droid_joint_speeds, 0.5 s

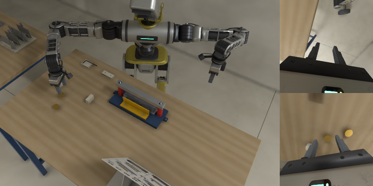R joints 88 90 -84 105 -89 94 -68, 353 -464 79, 0 0 -100, 99 -12 0, 58. L joints 137 87 -113 125 106 -108 110, 300 360 171, 0 0 -100, -94 34 0, 44. Torso joints 362. Base. Camera 1222 12 1119, -64 -3 -77, -6 100 1

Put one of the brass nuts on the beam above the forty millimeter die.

[-0.10, 0.04, -0.07, -0.10, -0.03, -0.17, -0.16, 0.47, 0.00, 0.00, 0.00, 0.00, 0.00, 0.00, 0.00, 0.60, 0.000, 0.000, 0.000, 0.000]
